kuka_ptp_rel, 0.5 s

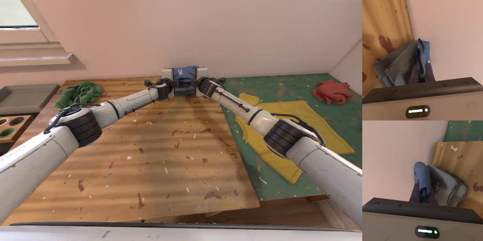R joints 61 8 -65 46 0 -21 -28, 817 -51 893, 92 25 -31, -31 -4 -95, 13. L joints 66 7 -82 45 -7 -26 0, 815 41 890, 93 -20 -30, 31 4 95, 10. Torso joints 340. Base. Camera 146 1 1304, 63 1 -77, 1 -100 0

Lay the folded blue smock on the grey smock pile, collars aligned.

R: PTP_REL {A1 -2.28, A2 -0.59, A3 3.28, A4 -0.22, A5 -6.71, A6 1.73, A7 2.77}
R: GRIP(6.6)
L: PTP_REL {A1 -1.84, A2 -0.38, A3 1.84, A4 -0.48, A5 -6.98, A6 0.30, A7 3.73}
L: GRIP(5.7)
